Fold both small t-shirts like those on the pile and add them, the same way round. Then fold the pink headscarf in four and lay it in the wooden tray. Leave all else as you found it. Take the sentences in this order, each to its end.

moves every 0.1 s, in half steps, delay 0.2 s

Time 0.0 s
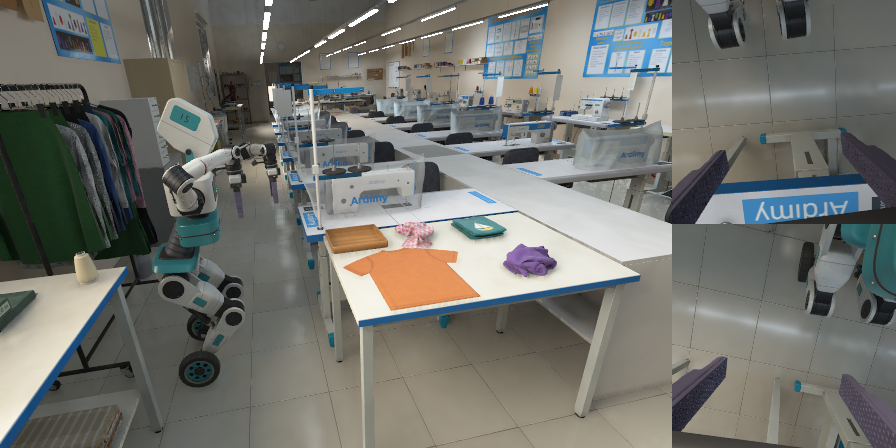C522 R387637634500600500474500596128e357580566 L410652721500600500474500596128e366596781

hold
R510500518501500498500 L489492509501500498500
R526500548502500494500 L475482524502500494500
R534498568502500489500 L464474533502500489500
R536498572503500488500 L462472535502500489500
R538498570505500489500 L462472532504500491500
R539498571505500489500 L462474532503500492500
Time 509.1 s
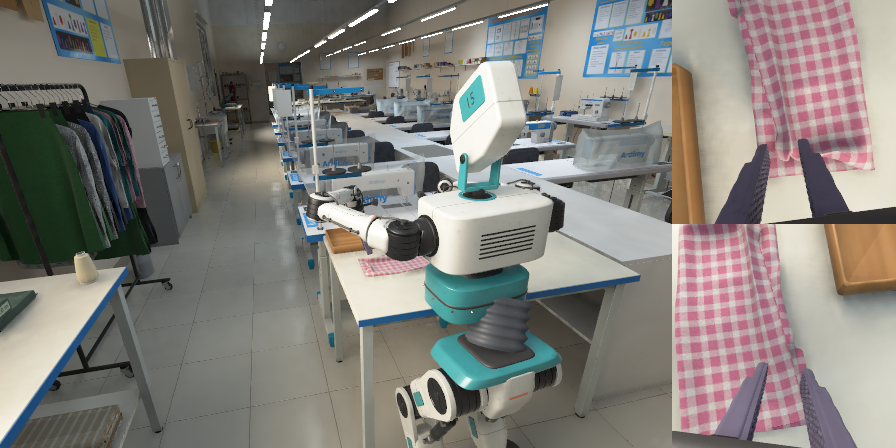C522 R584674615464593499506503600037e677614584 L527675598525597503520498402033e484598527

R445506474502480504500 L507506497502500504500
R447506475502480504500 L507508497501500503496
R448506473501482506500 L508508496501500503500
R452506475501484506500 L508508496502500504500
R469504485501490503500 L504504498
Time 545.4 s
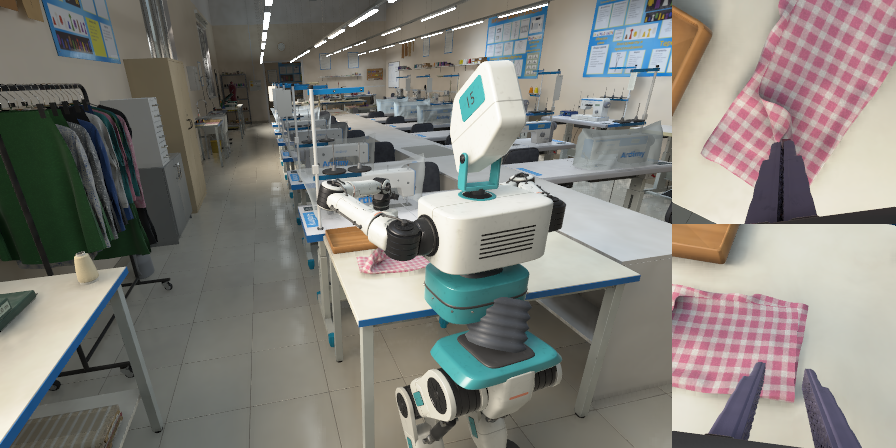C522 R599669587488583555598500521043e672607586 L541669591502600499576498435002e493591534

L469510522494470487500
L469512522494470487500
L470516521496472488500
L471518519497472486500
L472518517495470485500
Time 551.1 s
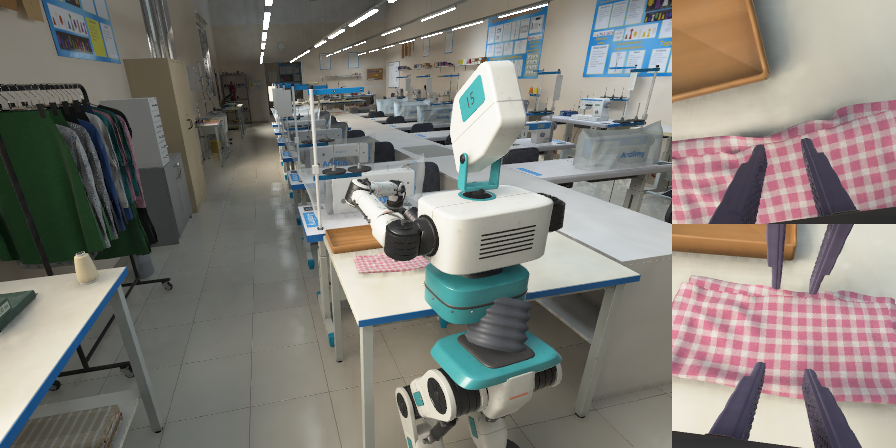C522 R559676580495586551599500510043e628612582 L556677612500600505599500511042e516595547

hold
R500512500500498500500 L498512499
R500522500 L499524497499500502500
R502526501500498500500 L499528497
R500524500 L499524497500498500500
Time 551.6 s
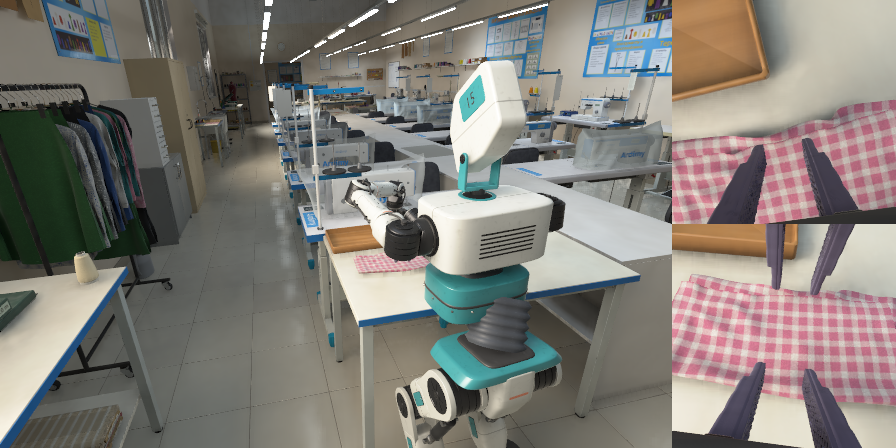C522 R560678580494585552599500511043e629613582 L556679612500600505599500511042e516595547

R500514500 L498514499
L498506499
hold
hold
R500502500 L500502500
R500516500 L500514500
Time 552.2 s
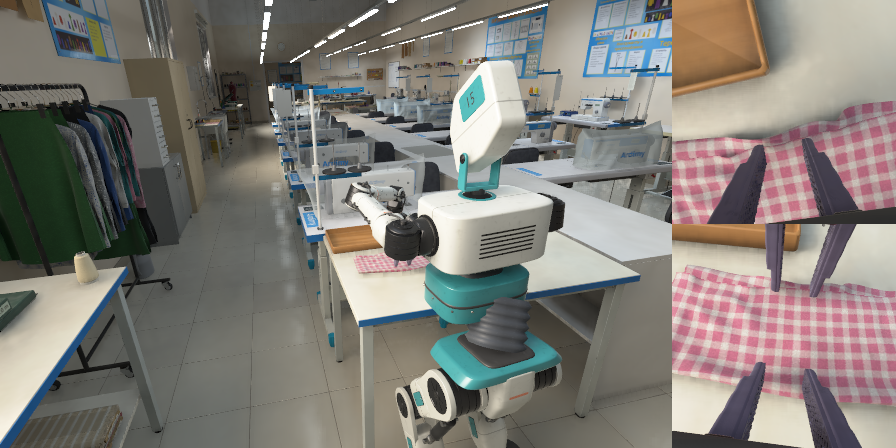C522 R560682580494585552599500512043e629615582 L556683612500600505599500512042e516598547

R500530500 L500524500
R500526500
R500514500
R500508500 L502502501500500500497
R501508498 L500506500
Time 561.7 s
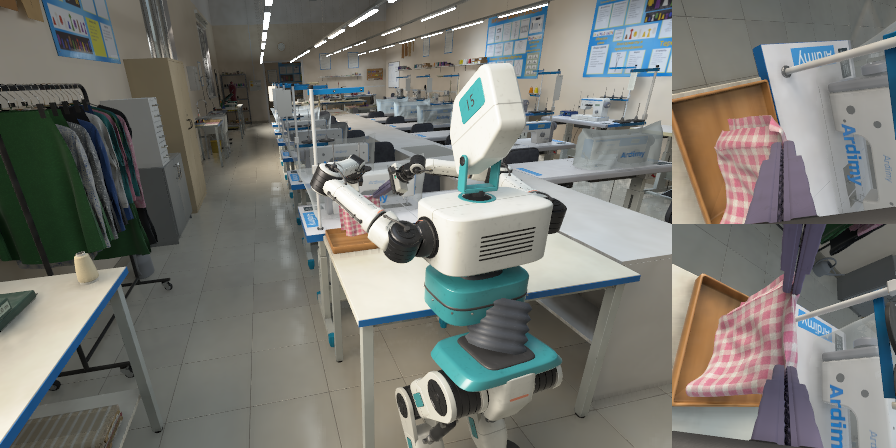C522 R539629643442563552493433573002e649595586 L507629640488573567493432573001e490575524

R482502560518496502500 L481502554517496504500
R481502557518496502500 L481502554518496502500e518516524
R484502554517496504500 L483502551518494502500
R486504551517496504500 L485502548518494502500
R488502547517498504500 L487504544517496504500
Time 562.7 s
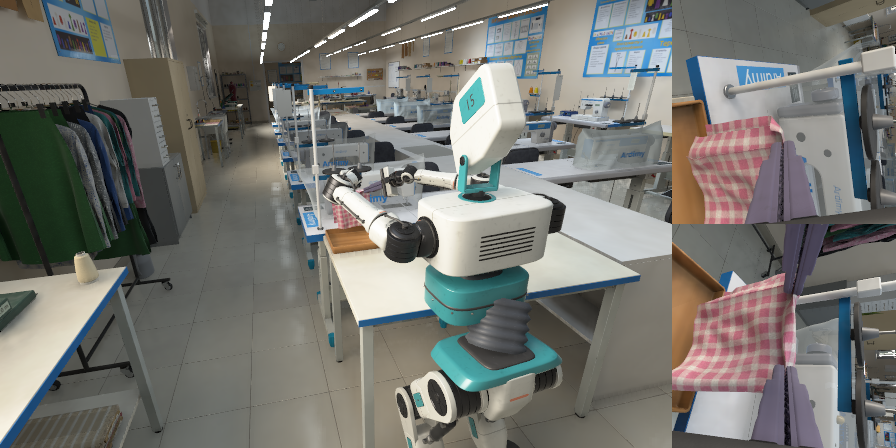C522 R530630671435543562490413549002e634605584 L499631666479550584491413549001e499587536

R495504526509502501500 L493504524511500502500
R496506521509500501500 L493504522511500502500
R498504513506500502500 L498502513
L499500504
hold
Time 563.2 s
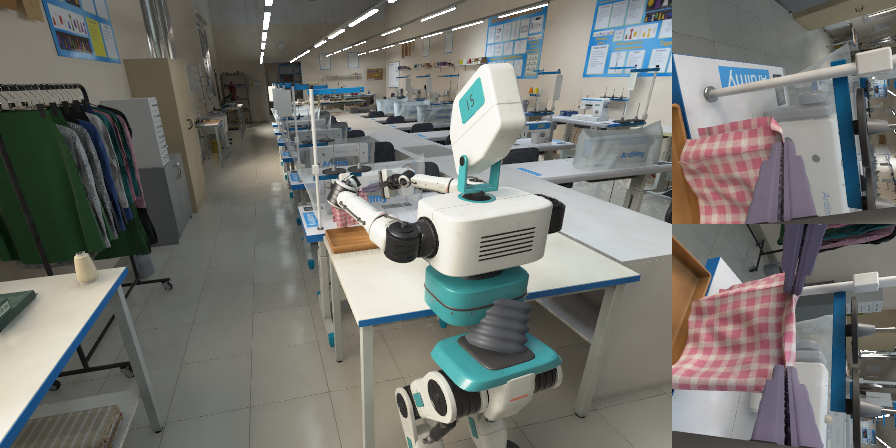C522 R528632679434536566491409541002e626608582 L497633673478541588492409541001e502593540

hold
hold
hold
hold
hold
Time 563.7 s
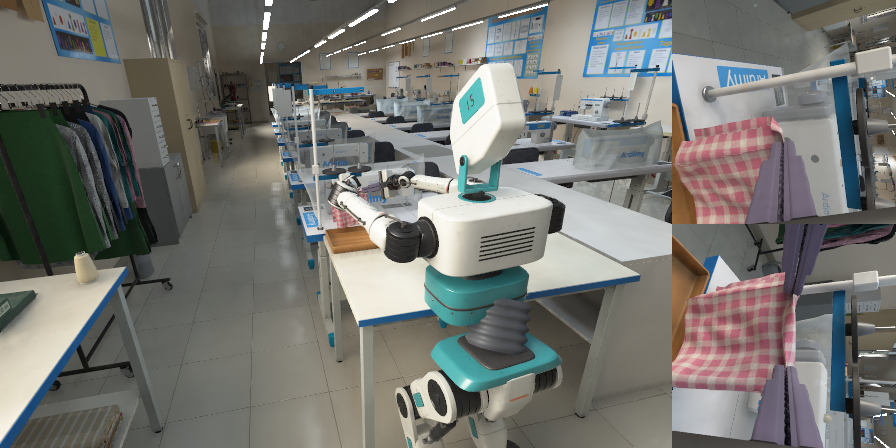C522 R528632679434535566492409540002e626609582 L497633674478541588492409540001e502594540

hold
hold
hold
hold
hold
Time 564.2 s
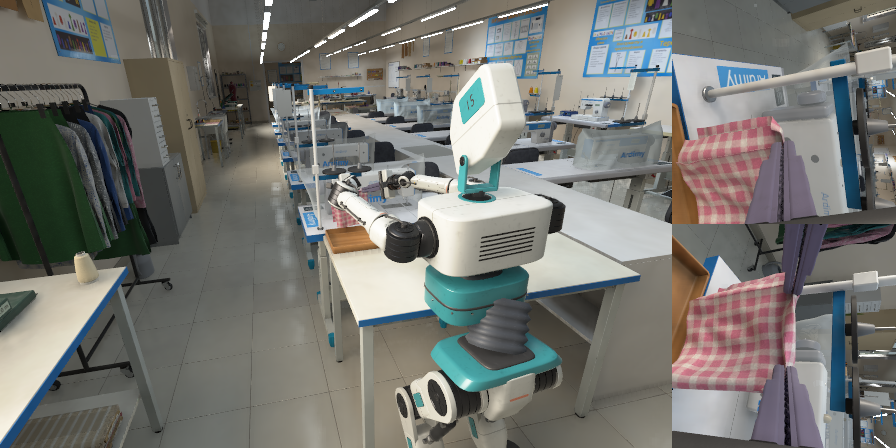C522 R528632679434535566492409540002e626609582 L497633674478541588492409540001e502594540

hold
hold
hold
hold
R496508507504500501500 L497506505504500501500e496518502
R491516513506500502500 L495512511e500532507
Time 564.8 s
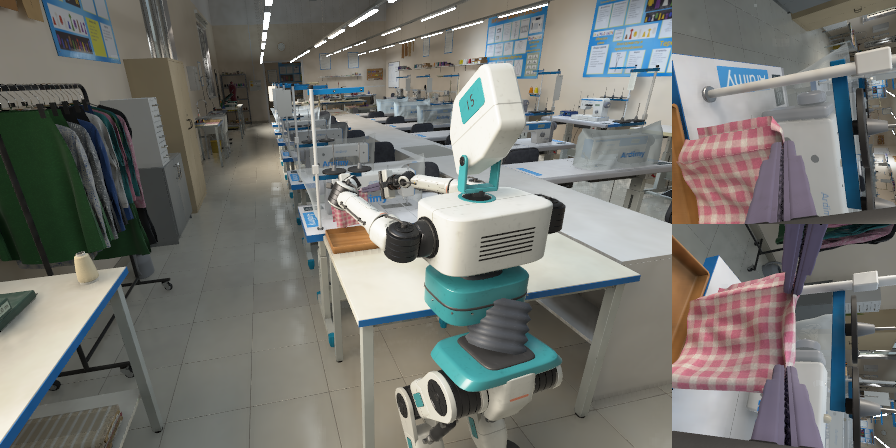C522 R528632679434535566492409540002e626609582 L497633674478541588492409540001e502594540

R490522512504502501500 L494520513504500501500
R494524508504502501500 L497520508506500502500
R498530503 L499524502
R499536502 L500532500
R500536500 L500532500
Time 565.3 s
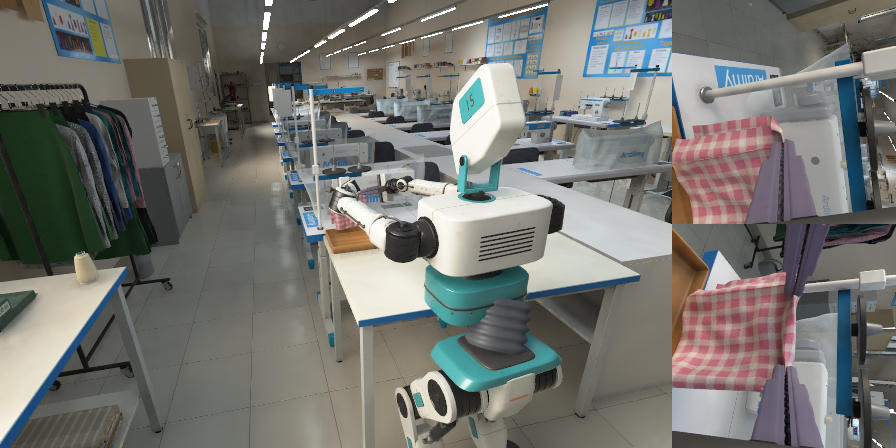C522 R526636681434532568493407537002e620612579 L496636676477537590493407537001e502600541

R500532500 L500528500e497528501
R499520497498500499500 L499518497498500499500e497520501
R501510491496500499500 L501512491494500498500
R503500481492500497500 L506506480491500499500
R507502471489500498500e553476528 L507502471489500498500
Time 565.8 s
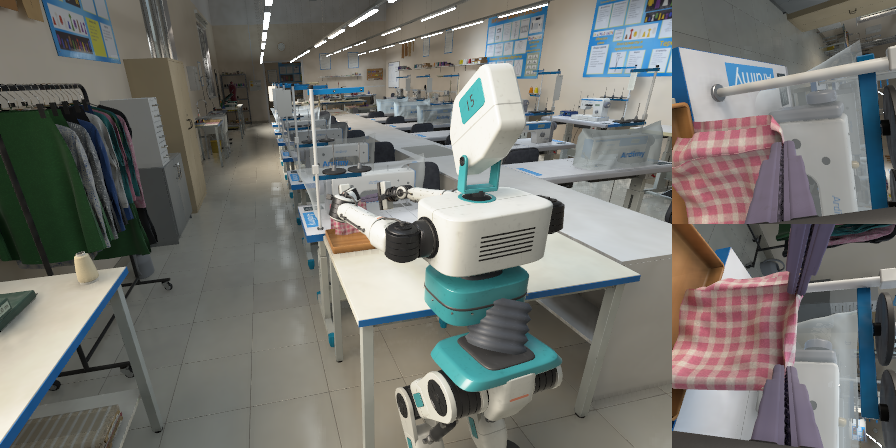C522 R526645681434532567493408537002e617617577 L496644675477538590493407537001e502606541

R508508462488500497500e556472525 L507502464488500497500
R510510456485500497500e551474521 L508506459487500498500
R511510454482500498500 L508508455485500497500
R512510453482500498500 L509510453482500495500
R511512454483500496500 L511512454482500495500
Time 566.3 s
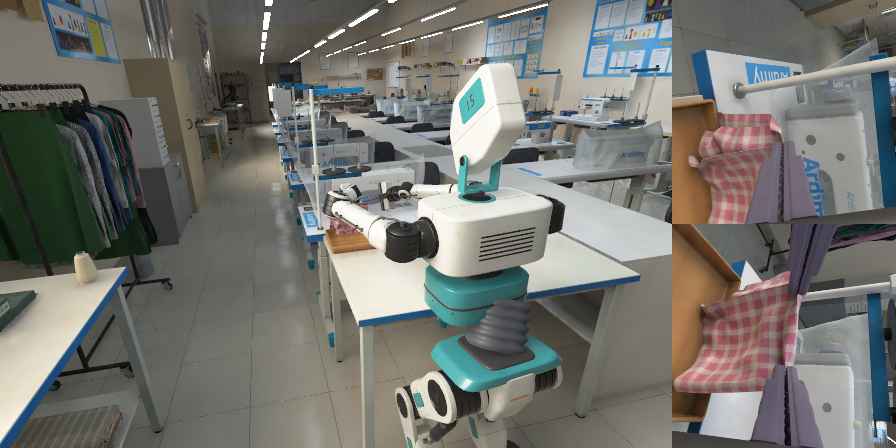C522 R528646673435540564491412546002e630611583 L498645667478547586491412546001e496601537

R509514458483500496500 L509516458483500496500
R508518459483498496500 L506518461482500498500
R507522464483498496500 L506522466482500498500
R507522471485500497500 L507522471485500497500
R504514483 L504514483
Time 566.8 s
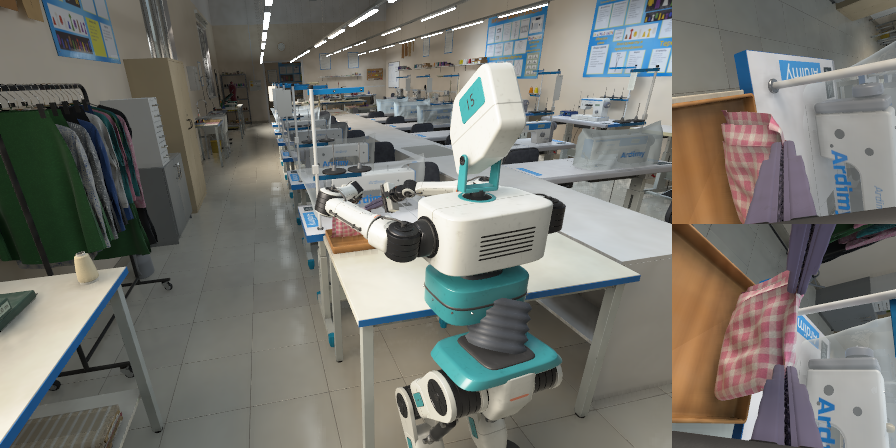C522 R530650661436552557488420559002e639609586 L500649655480561577489421560001e491596533

hold
R500500500498500499500
hold
hold
hold
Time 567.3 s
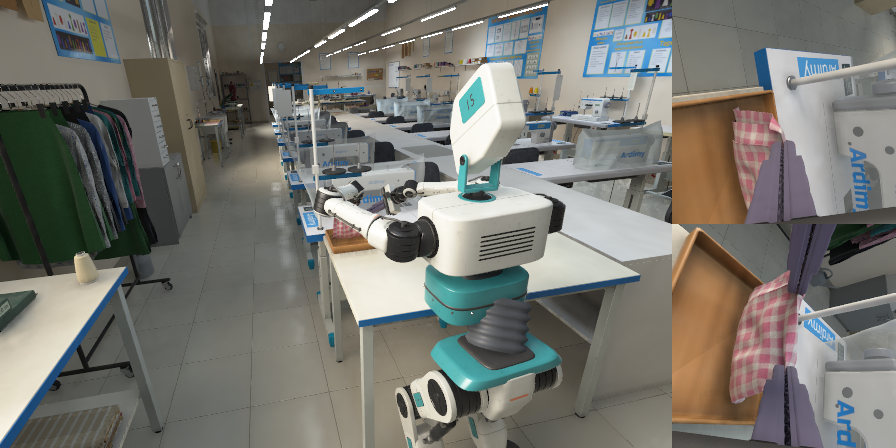C522 R531653657437556553487425565002e640609586 L501652651481566573488425565001e490596532

R500512500 L500510500
R500522500 L500522500
R500528500 L500528500500498500500
R500526500499500502500 L500526500
R501524498 L500524500
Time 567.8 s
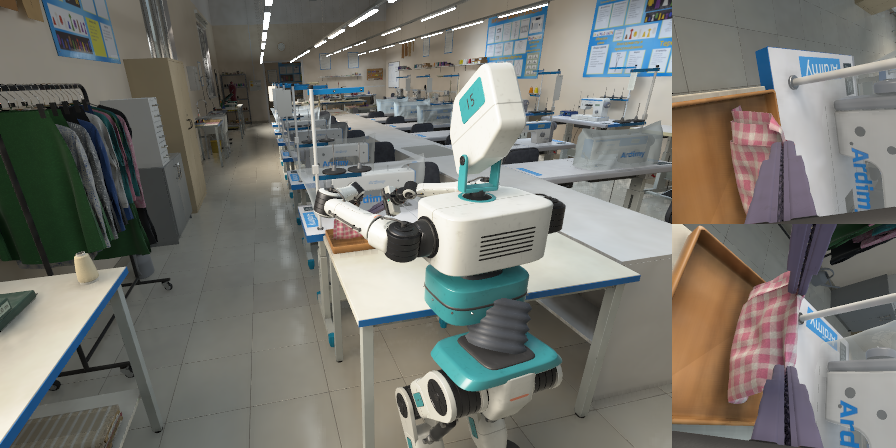C522 R531655657437557553487425565002e640610586 L502653651481566573488425565001e490597532

R501524498 L499524497
R501526496 L502524494498500499500
R500526493 L500524493
R502524489 L501524491
R503524488 L502524489e498500499
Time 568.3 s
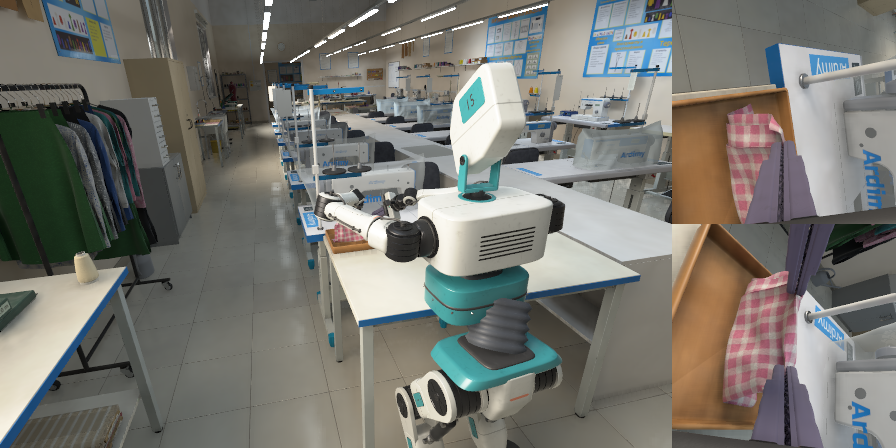C522 R531662657436556553488425565002e640614586 L502661651480566572487425565001e490600533

R503522488498500499500 L503524488498500499500e497504498
R502520489 L503522488e495508497
R503520488496500499500 L502522487497500501500
R504522486 L503520485496500499500
R504520483496500499500 L504520483496500499500
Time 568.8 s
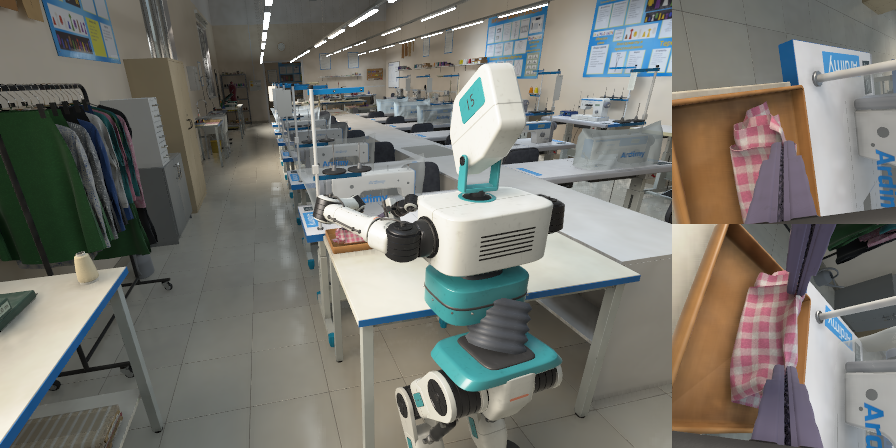C522 R532668654437557553487425565002e641617586 L502668648481567572486426565001e489602532

R503520481 L502518482
R503518481498500499500 L503518481497500501500
R504516483498500499500 L503518481496500499500
R502510489 L503512488
R501504496
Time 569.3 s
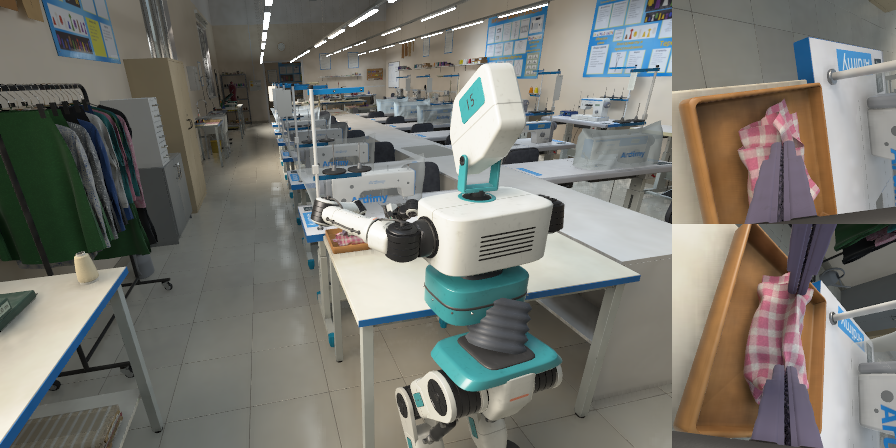C522 R533674649437558551487427567002e643619586 L503673643481569570487427568001e487604530

hold
hold
hold
Re504510498
Re505522496
Re504532493
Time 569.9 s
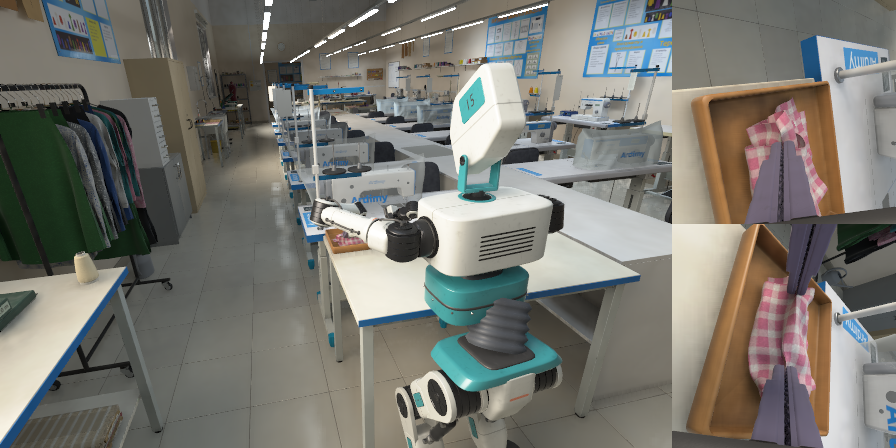C522 R533675647437559550487428568002e644620586 L504675642481570569486428568001e487604530

Re503534492
R502498501e503530492 L500496500
R502484504e502514497 L499484504503500499500
R502468508502500501500 L502468508504500501500
R502462511504500501500 L502462511504500501500
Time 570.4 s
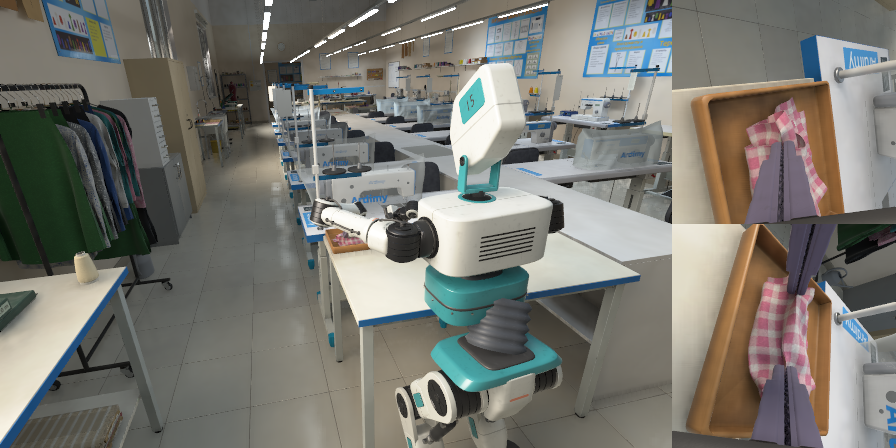C522 R533675648437559550487428568002e644628584 L504674642481570569486428568001e487604530

R502462511504500501500 L501460513504500501500e503482502
R501462513504500501500 L498460513506500502500e501480498
R498462513504500501500 L498462513506500502500e501484498
R497464515506500502500 L497464515506500502500
R496462517506500502500 L496464517506500502500
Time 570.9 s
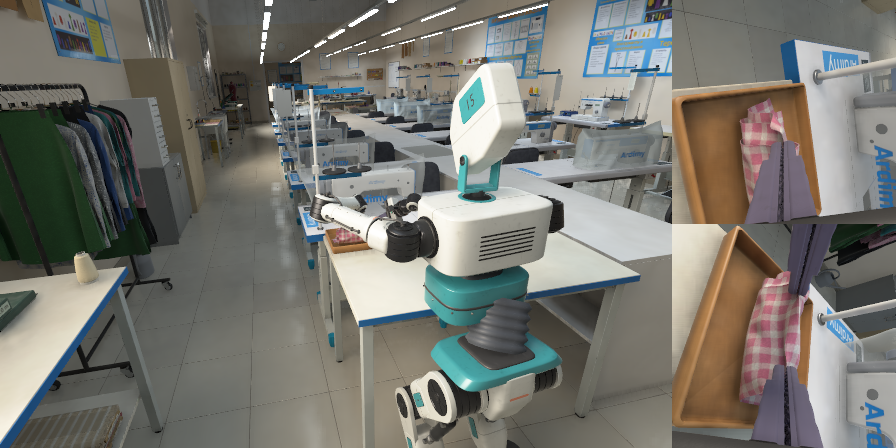C522 R534665650436557552487426566002e645625585 L504664645481566572487425565001e487600530

R498462518507500500500 L496464517507500500500
R497464519507500500500 L497462519507500500500
R494466520508500503500 L494464520506500502500
R496466521508500503500 L496464521508500503500
R497464522509500501500 L496464521509500501500
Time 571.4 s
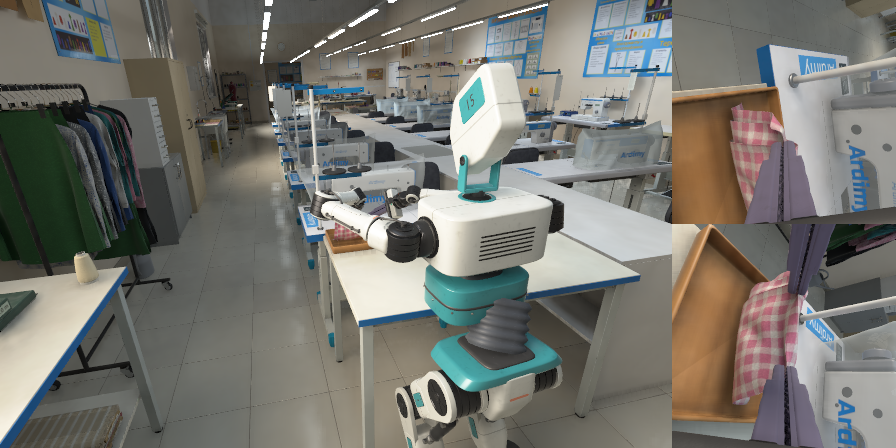C522 R533655655436553555488422561002e644620586 L503654649480561576488421560001e487598530

R496462521509500501500 L496464521509500501500e508486506
R496464521509500501500 L496464521509500501500
R496464521508500503500 L496464521511498502500
R496464524511500502500 L496466524511500502500
R496466524511502502500 L495466526511500502500
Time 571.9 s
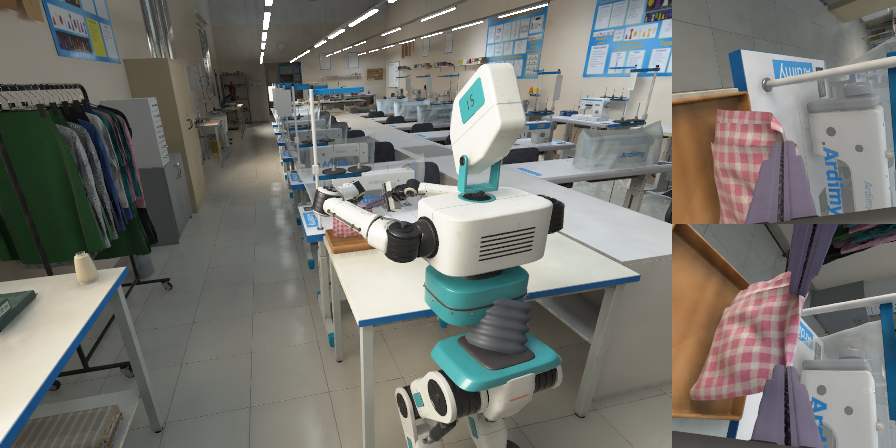C522 R531646661435548559489417554002e642617586 L502644655480555581489417554001e489595531

R495470526511502502500 L495470526511500502500
R494472527511500502500 L492472526511500502500
R495474530511500502500 L493474529511500502500
R494476534513500502500 L494476534512500503500
R493480536515500503500 L493480536515500503500
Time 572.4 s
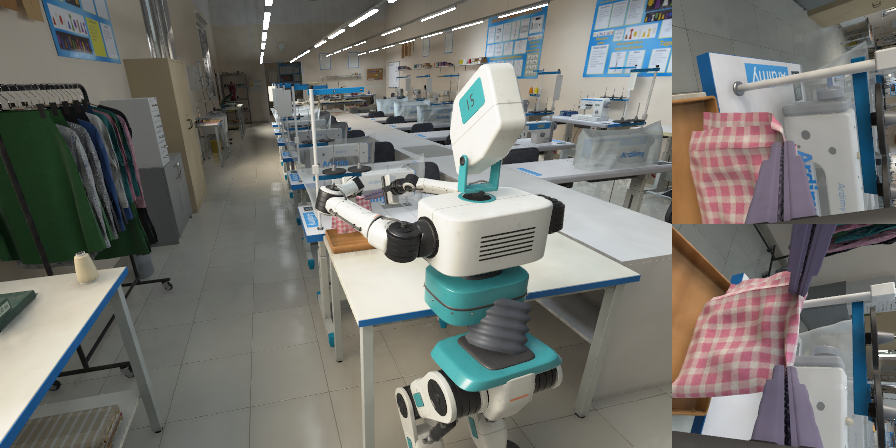C522 R530637668434541563491412547002e638614585 L500635662479547586491412546001e492595533

R492486538515500503500 L492486538515500503500
R491490539515500503500 L492490538515500503500
R492494538512500503500 L492492538515500503500
R495498530511500502500 L493498529512498503500
R496500524509502501500 L496500521509498501500
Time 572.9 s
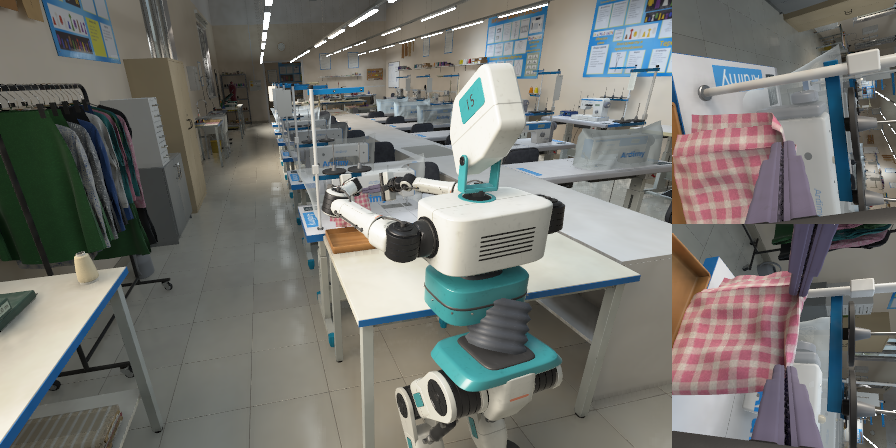C522 R528632678433531568493407535002e630613583 L498631672478535591493407535001e497599538

R496494521508502503500 L498500518506500502500
R497494519506500502500 L496500517506500502500
R498506513504500501500e447496472 L497502512506500502500
L498500506
R499506502 L499500502
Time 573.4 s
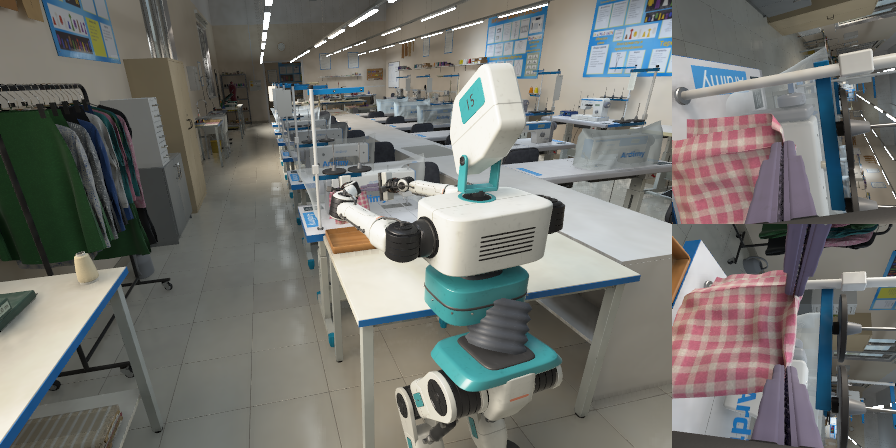C522 R527630684432524570495404528002e619613578 L497631678477528593494404527001e502604541

hold
hold
hold
hold
hold
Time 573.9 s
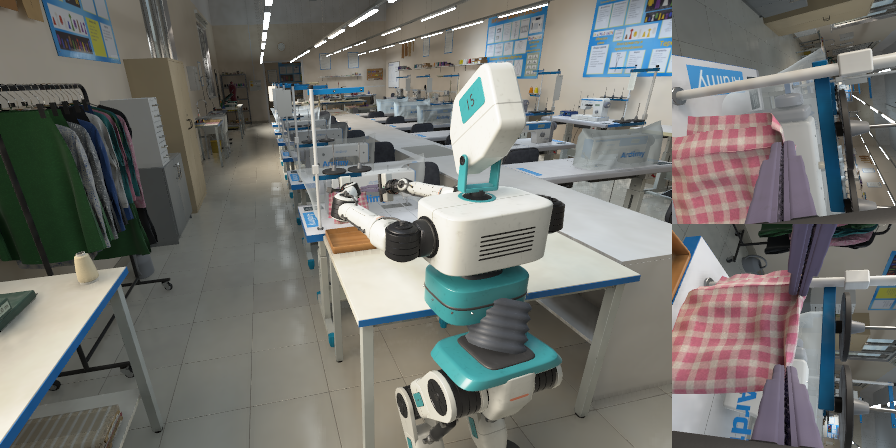C522 R526632685433523570495404527002e614612576 L497631679477526594495404526001e503605542

hold
hold
hold
hold
hold
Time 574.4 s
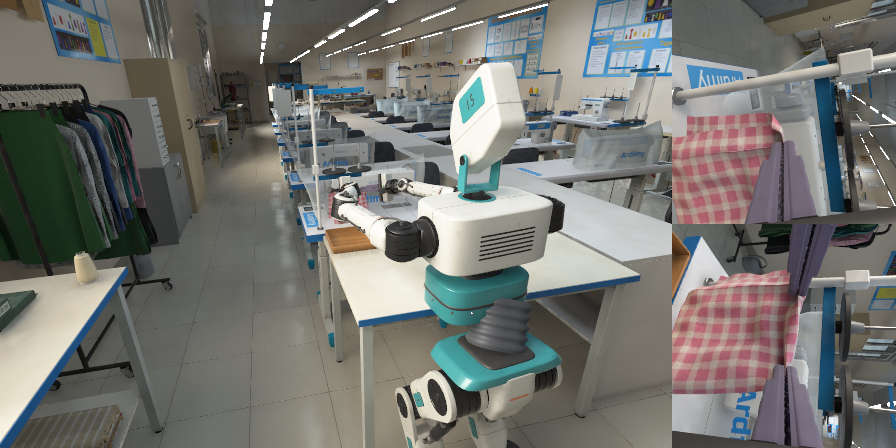C522 R526632685433523570495404527002e614612576 L497631679477526594495404526001e503605542

hold
hold
hold
hold
hold
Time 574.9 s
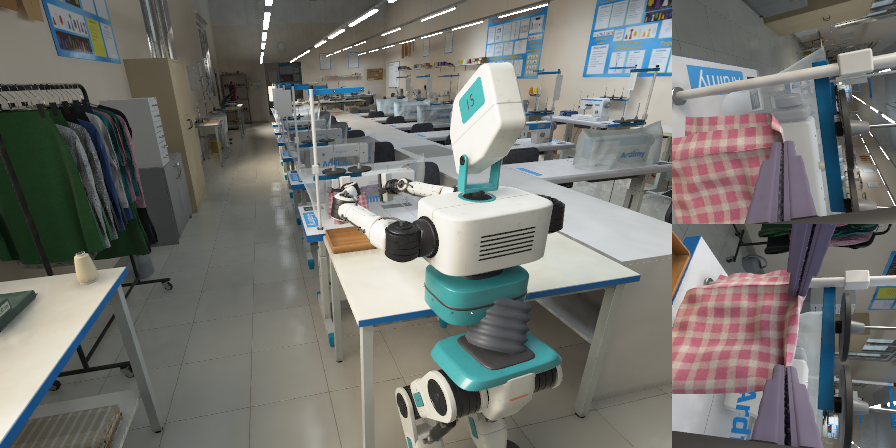C522 R526632685433523570495404527002e614612576 L497631679477526594495404526001e503605542

R500510500 L500510500e496514499
R500520500501502498500 L498520499e498522499
R498524499e507512500 L499526497e497524498
R499522497e516516505 L501522496500500500500e498520496
R503524495e518516512 L501524496498500499500e492520497
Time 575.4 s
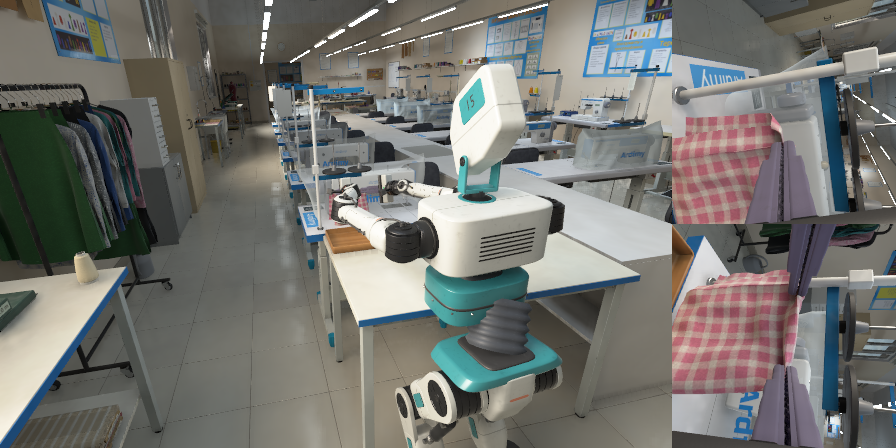C522 R527633685433523570495404527002e614613575 L497632679477527594495404526001e503608542

R500522493497500501500e521514509 L499522494496500499500e495516497
R501520491496500499500e526508512 L501522491496500499500e494514494
R503522488496500499500e531504518 L503524488496500499500e487512494
R504524486494500498500 L504522486496500499500e489508495
R504522483493500500500 L503518485494500498500e489504495
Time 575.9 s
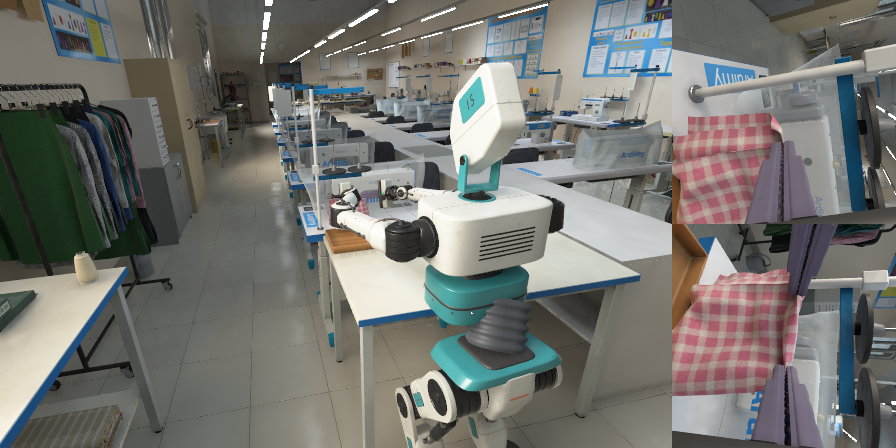C522 R526639683433524571495404528002e619617578 L497639678477529593494404528001e501612541

R504522483493500500500 L501520484492500497500e489502495
R504520483491500499500 L504522483492500497500e489498495
R504520483491500499500 L504520483491500499500
R504518483492498497500 L502518482491500499500
R504520483492498497500 L504518483491500499500
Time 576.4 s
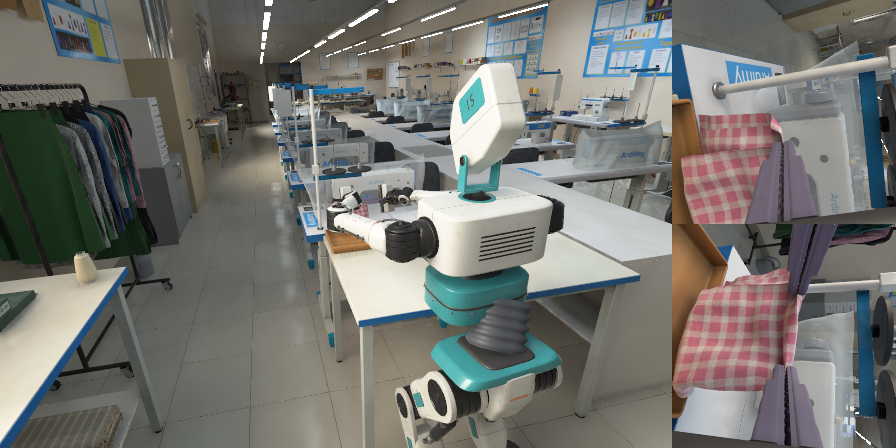C522 R528646679434530569493406534002e626619581 L498645673477535591493406534001e498613539

R503520481491500499500 L504520483491500499500
R505520482491500499500 L504518483492500497500
R504518483491500499500 L502518482492500497500
R504518483492500497500 L502520482491500499500
R504518483492500497500 L504518483491500499500
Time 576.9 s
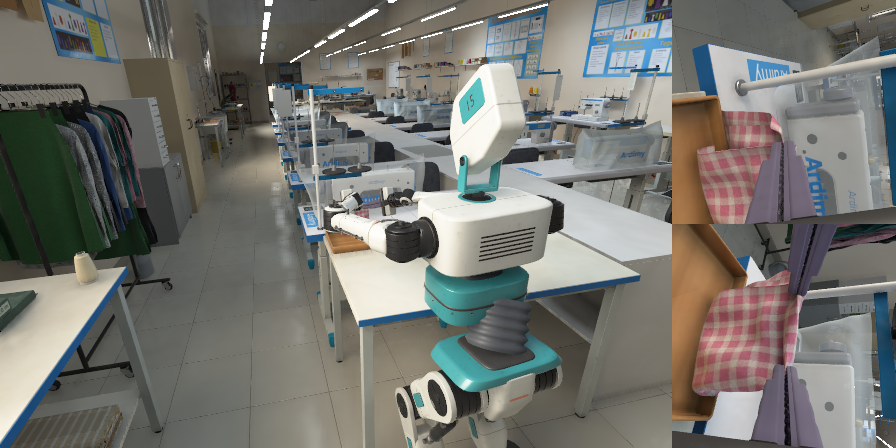C522 R529652674434536566492409541002e631620583 L499651668478542588492409542001e495613537

R503518481491500499500 L504518483492500497500
R503520481491500499500 L502518482491500499500
R504520483492500497500 L505520482491500499500
R504518483492500497500 L504516483494500498500
R502510489 L502512489496500499500
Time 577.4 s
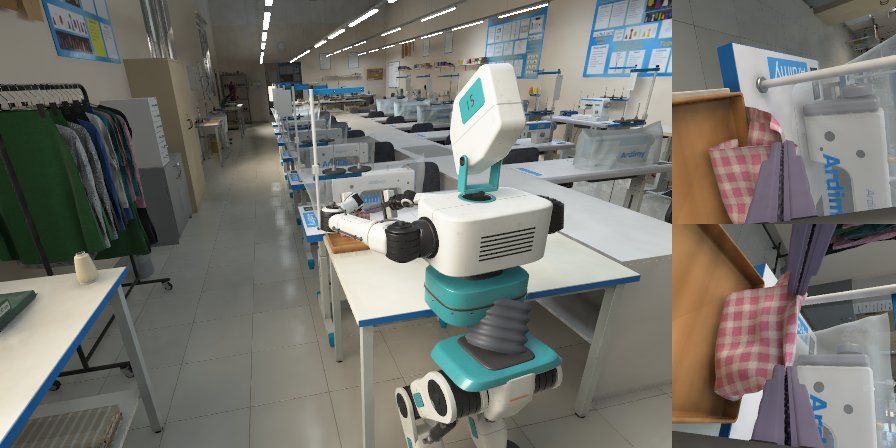C522 R530657669435542563490413548002e634622583 L500656664479550584490413549001e493613535

hold
L500500500
hold
hold
hold
R501506491497500501500 L501506491498500499500
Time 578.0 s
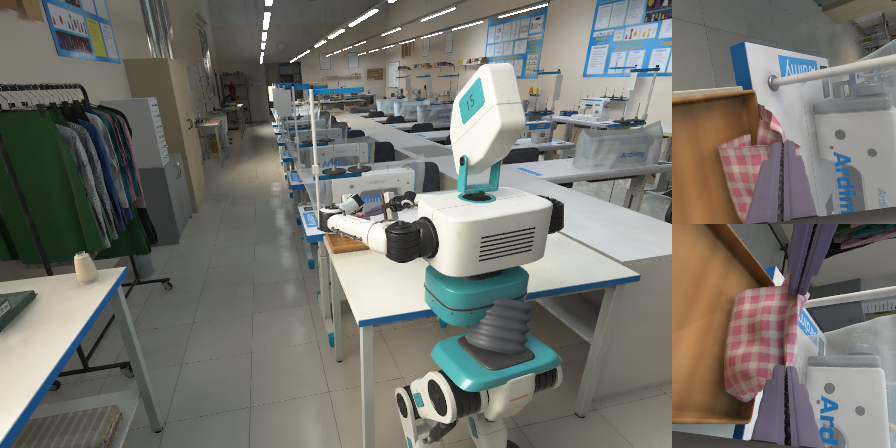C522 R530659667435545561489415551002e636622584 L500658661479553582490415552001e492613535

R504512483496500499500e512500503 L504512483497500498500
R505514482496500499500e515500503 L505514482496500499500
R505514482496500499500 L505514482494500498500
R504516479493500500500 L503514481494498498500
R503514481 L503514481496498499500
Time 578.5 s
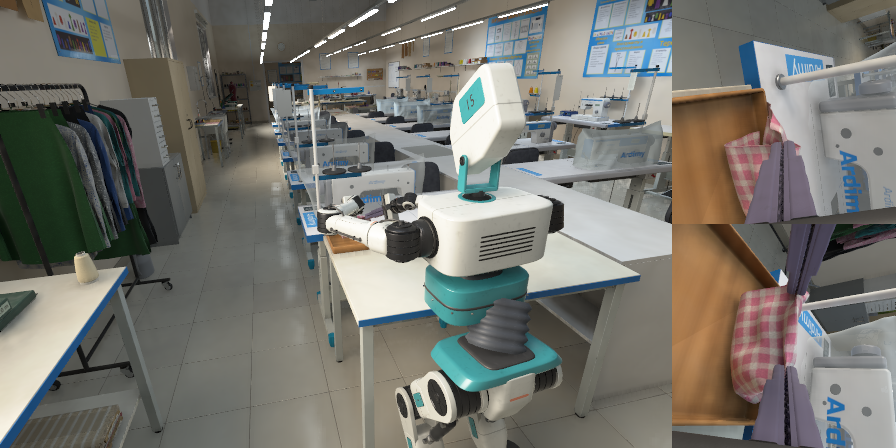C522 R531661664435547560489416553002e638622584 L501660658479555581490416554001e491613533

R503514481496500499500 L505514482496500499500
R503514481494500498500 L505514482494500498500
R505514482494500498500 L503514481494500498500
R506514480496500499500 L503514481496500499500e491494492
R503514481496500499500 L503514481496500499500
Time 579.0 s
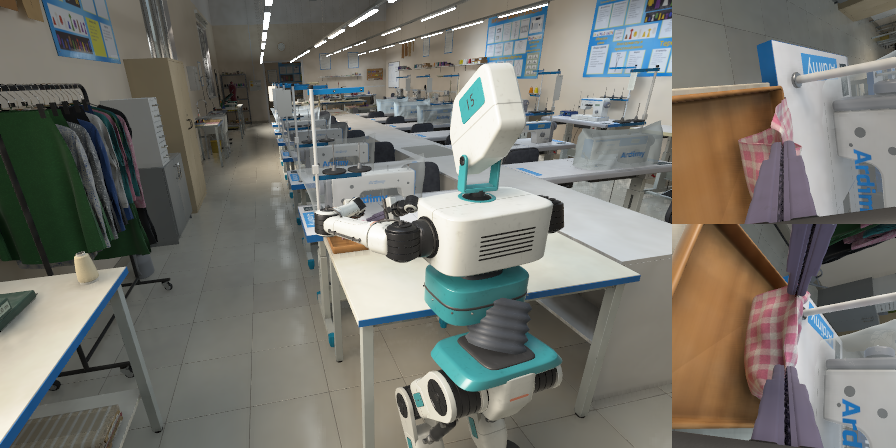C522 R532665659435550558489419558002e641624584 L502664653479559578488419558001e488613531

R503514481494500498500 L503512481496500499500
R503512481494500498500 L503512481494500498500
R506512480496500499500 L503514481494500498500
R506512480496500499500 L505512482496500499500
R503514481496500499500 L504512479496500499500
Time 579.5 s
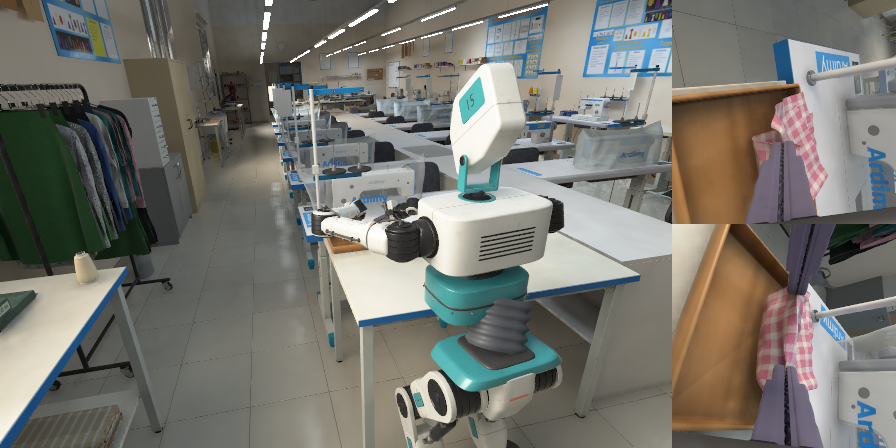C522 R533669653436553556488422561002e644626584 L503668647480562576488422561001e486613529

R503512481496500499500 L502512479496500499500
R504512479496500499500 L503514481496500499500
R506512480494500498500 L506514480494500498500
R505512482494500498500 L504512479494500498500
R503510481494500498500 L504510479496500499500
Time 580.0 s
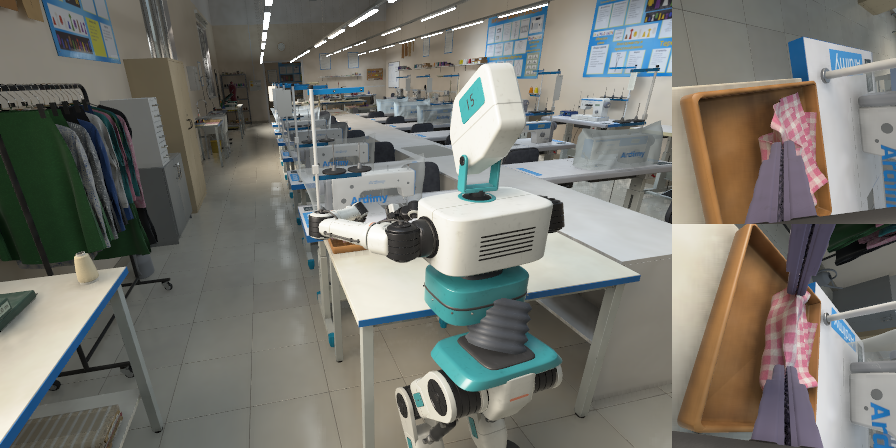C522 R534672647436556553488424564002e647628584 L505671642481565573487424564001e484614527

R503512478 L504510479496500499500
R504512479496500499500 L504510479494500498500
R505510482494500498500 L503510481494500498500e497494498
R503506488 L502506489e498494499
L499502497e498494499
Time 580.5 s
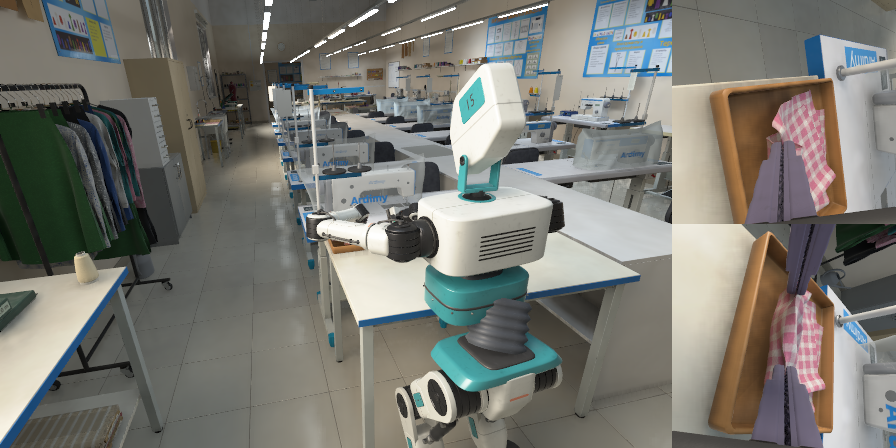C522 R535675642437558551487427567002e649630584 L506674637481569570486427567001e482614525

Le500500500
hold
hold
hold
hold
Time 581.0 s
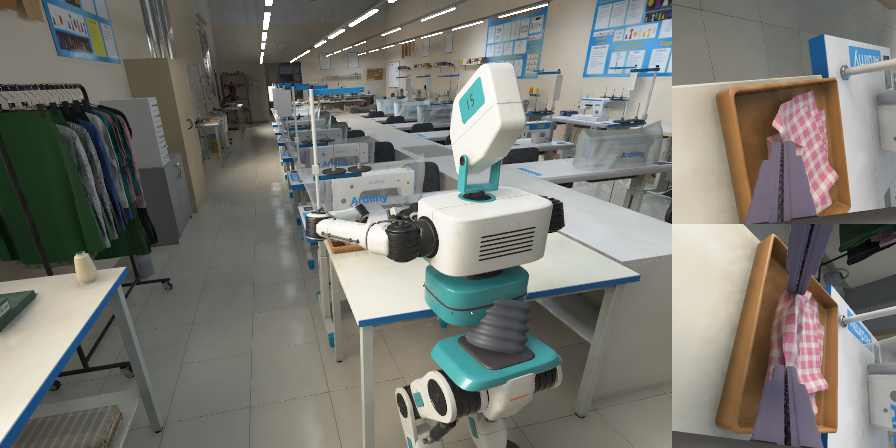C522 R536676641437559550487428569002e649630584 L506675635482570569486428568001e482613524

R500502493500504500500 L499504497499504502500
R502504487498508499500 L501508496497508501500
R502504487497510501500 L501510496497510501500
R502502487497510501500 L499512497497510501500
R502504489498510499500 L500514500496510499500
R501506491496510499500 L500514500496508499500
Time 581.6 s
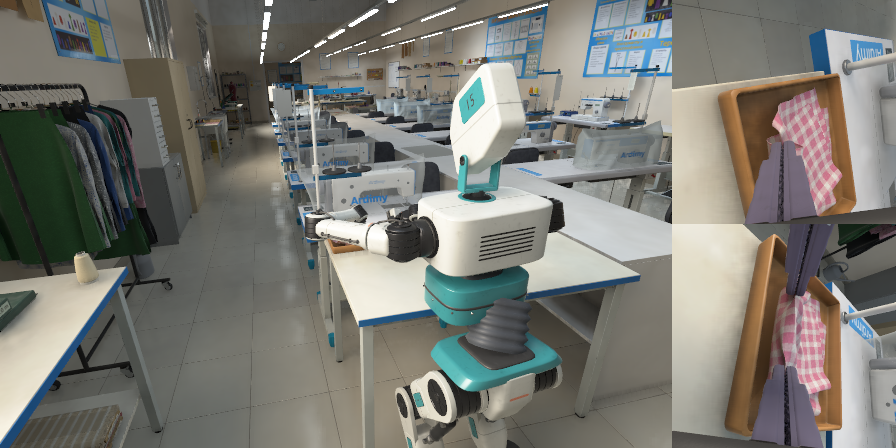C522 R536676639439560552490429570002e649631583 L506676634485570569490429570001e481613523

R501506491494510498500 L500516500496508499500
R501504491496508499500 L500516500496508499500
R501502496497506501500 L500510500496506499500
hold
hold
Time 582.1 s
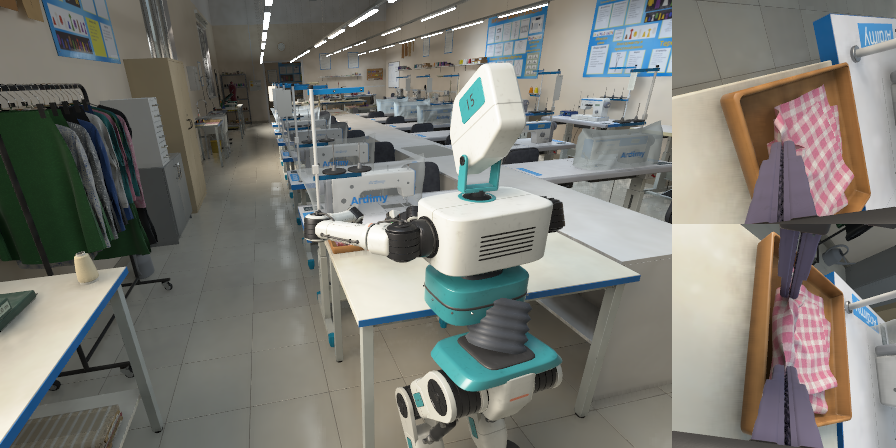C522 R536678636445562555496432573002e647633583 L506680635491573568496432573001e481614523

hold
R501500503500500500510 L501498503500500500510
R499498504 L501498506
R499496504 L501496506
R501496503500500500515 L501496503500500500515
R502494501 L499494502
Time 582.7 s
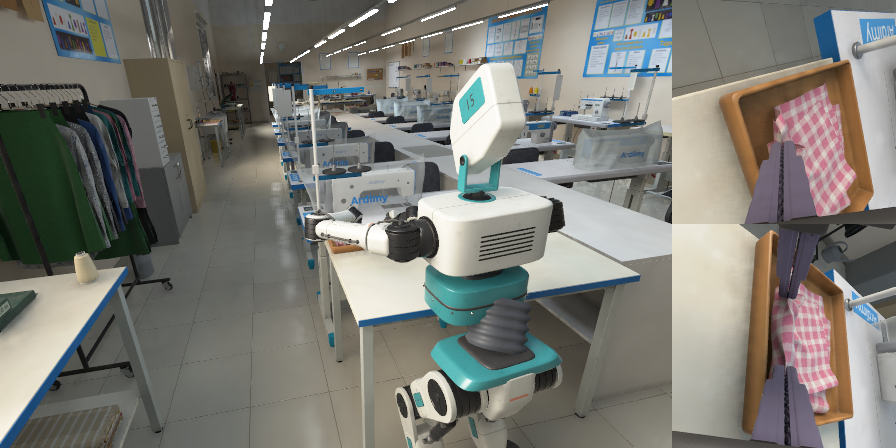C522 R536678636445562556497432573002e647633583 L506681635492574567497433574001e481614523

R502494501500500500504 L500494500500500500504
R506490499 L501490496
R509488494500500500503 L503486492500500500503
R513480487 L502478487
R518476483 L500470481e487478487
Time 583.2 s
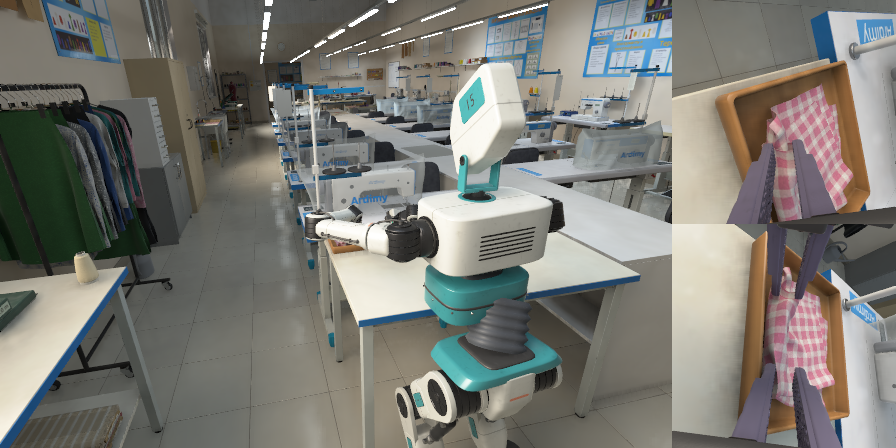C522 R537676637445562556497432573021e647632583 L506679635492574567497433574020e481613523

R523470484e526482508 L503464478
R523466484498500499503 L504462479500500500504
R523458484 L503454481
R524452485 L504446479
R526440486 L504436479
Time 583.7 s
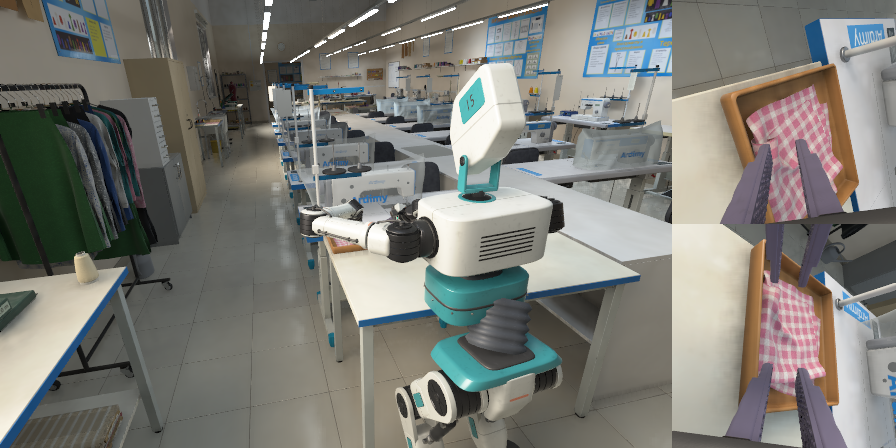C522 R541669633445562556497432573027e653628585 L507671631491574567497432574027e478608519

R526440486 L503434481
R517464489 L502460487
R505488496
R499500502 L499500502
hold
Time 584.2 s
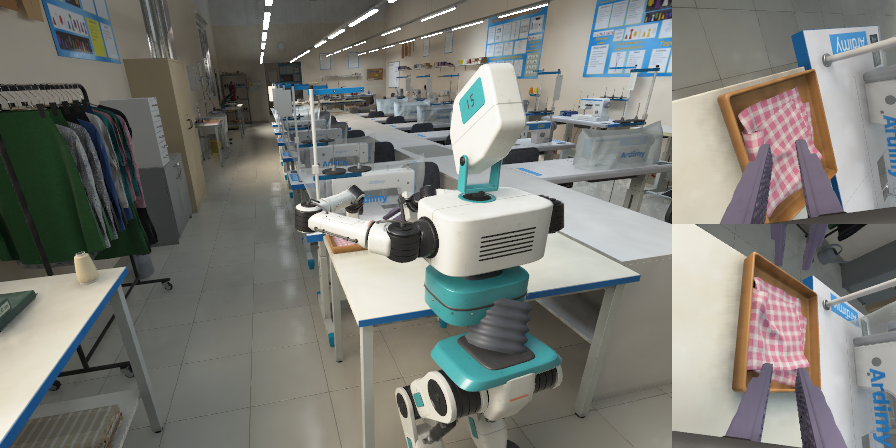C522 R548655629445563555497432574027e660622586 L508655625492573567497432574027e475602515

hold
hold
R507502500496502499500 L515502491498512506500
R516504501489506498503 L531502482497526512500
R521502502487508498500 L534500477496530514500
